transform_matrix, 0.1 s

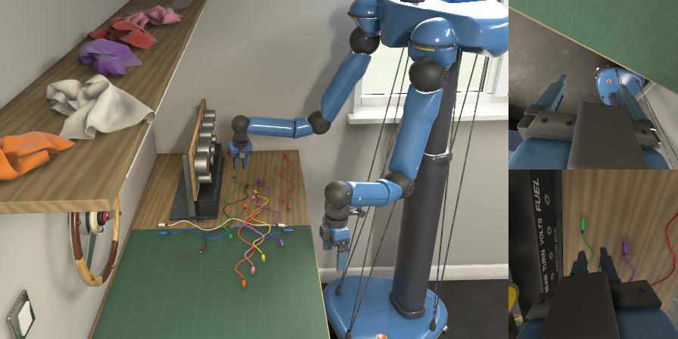R 555 -357 934, 0 -23 -97, -100 -1 0, 27. L 439 386 981, 0 0 -100, 0 -100 0, 94. Base. Camera 968 1511 1958, -22 -85 -48, -96 26 -3
right matrix: 0.014 -1.000 0.000 0.555 -0.973 -0.014 -0.230 -0.357 0.230 0.004 -0.973 0.934; gripper: 0.027
left matrix: 1.000 0.000 0.000 0.439 0.000 -1.000 0.000 0.386 0.000 0.000 -1.000 0.981; gripper: 0.094
base: 0.000 0.000 0.000

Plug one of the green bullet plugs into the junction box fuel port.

right matrix: -0.171 -0.984 -0.047 0.566 -0.949 0.178 -0.260 -0.394 0.264 0.000 -0.964 0.919
